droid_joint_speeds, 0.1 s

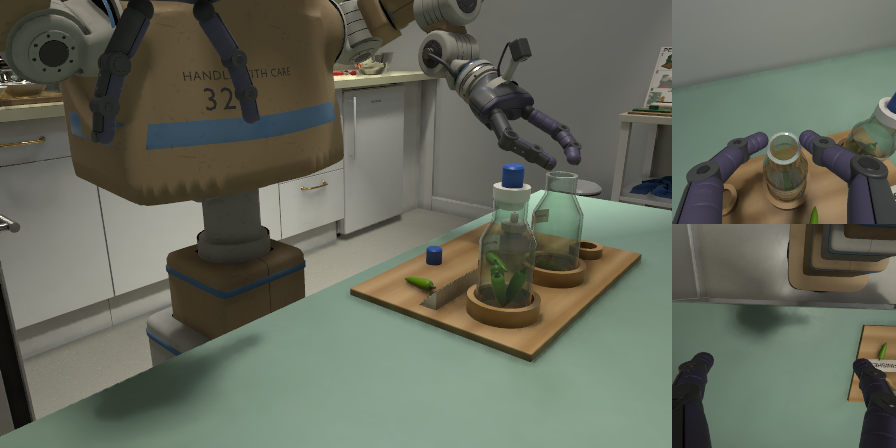R joints 156 34 -123 116 -75 47 73, 327 -271 245, 0 0 -100, 0 100 0, 126, tips 0 -74 146, 0 74 147. L joints 125 23 -122 129 -53 -49 -95, 502 136 166, 83 -22 -51, -26 -97 0, 28, tips 0 23 146, 0 -22 147. Torso joints 391. Base. Camera 768 -539 302, -66 69 -31, 73 69 -2

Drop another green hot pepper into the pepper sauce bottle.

[0.00, 0.00, 0.00, 0.00, 0.00, 0.00, 0.00, 0.00, 0.000, 0.000, 0.000, 0.000, 0.000, 0.000, 0.30, 0.13, 0.15, 0.33, -0.17, 0.69, 0.07, 0.78, 0.000, 0.000, 0.000, 0.000, 0.000, 0.000, 0.000, 0.000, 0.000, 0.00]
